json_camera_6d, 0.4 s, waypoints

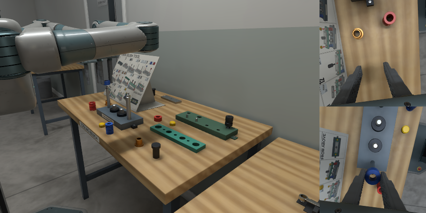R -278 -131 1055, 1 94 33, -77 21 -60, 35. L -407 -152 1245, 0 94 33, -77 21 -60, 52. Base. Camera 399, 0 -94 -33
{"right": {"position": [-0.278, -0.131, 1.055], "rotation": [0.633, 0.250, -0.733, -0.774, 0.214, -0.596], "gripper": 0.035}, "left": {"position": [-0.407, -0.152, 1.245], "rotation": [0.636, 0.255, -0.728, -0.772, 0.213, -0.599], "gripper": 0.052}, "base": [0.000, 0.000, 0.000]}

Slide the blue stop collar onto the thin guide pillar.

{"right": {"position": [-0.278, -0.068, 1.079], "rotation": [0.633, 0.249, -0.732, -0.774, 0.214, -0.596], "gripper": 0.000}, "left": {"position": [-0.407, -0.152, 1.245], "rotation": [0.636, 0.256, -0.728, -0.772, 0.212, -0.599], "gripper": 0.052}, "base": [0.000, 0.000, 0.000]}
